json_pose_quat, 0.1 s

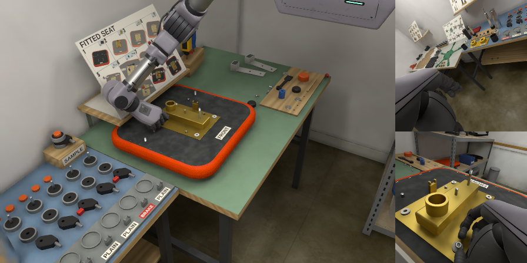R 50 -556 57, -40 -15 -90, -24 97 -6, 7, tips 15 30 108, 22 62 109, 5 43 74, -11 40 66, -27 37 60. L 475 325 399, 6 6 -100, -74 67 0, 96, tips 15 12 123, 26 -105 124, 5 -106 125, -16 -106 122, -40 -102 103. Base. Camera 913 191 893, -66 -43 -62, -53 85 -3
{"right": {"position": [0.050, -0.556, 0.057], "rotation": [0.213, 0.114, -0.969, 0.054], "gripper": 0.007, "thumb": [0.015, 0.030, 0.108], "index": [0.022, 0.062, 0.109], "middle": [0.005, 0.043, 0.074], "ring": [-0.011, 0.040, 0.066], "little": [-0.027, 0.037, 0.060]}, "left": {"position": [0.475, 0.325, 0.399], "rotation": [0.040, -0.407, 0.913, 0.018], "gripper": 0.096, "thumb": [0.015, 0.012, 0.123], "index": [0.026, -0.105, 0.124], "middle": [0.005, -0.106, 0.125], "ring": [-0.016, -0.106, 0.122], "little": [-0.040, -0.102, 0.103]}, "base": [0.000, 0.000, 0.000]}

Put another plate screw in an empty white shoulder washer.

{"right": {"position": [0.051, -0.555, 0.066]}}
